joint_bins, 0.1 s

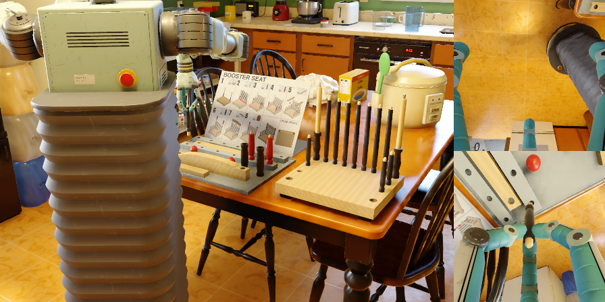R joints 75 21 -85 69 -135 101 112, 593 -133 173, 1 0 -100, 9 100 0, 8, tips 0 -12 144, 10 6 144, -9 6 143. L joints 114 43 -97 92 -114 123 -83, 512 256 464, 0 0 -100, 0 -100 0, 142, tips 0 82 147, 71 -41 147, -71 -41 147. Torso joints 470. Base. Camera -1241 -329 712, 93 2 -36, 2 -100 -2

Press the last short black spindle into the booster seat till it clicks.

129 143 128 149 128 132 132 33 128 128 128 128 128 128 128 128 128 128 128 128 128 128 128 128 255 128 128 128 128 128 128 128 128 128 128 128 128 128
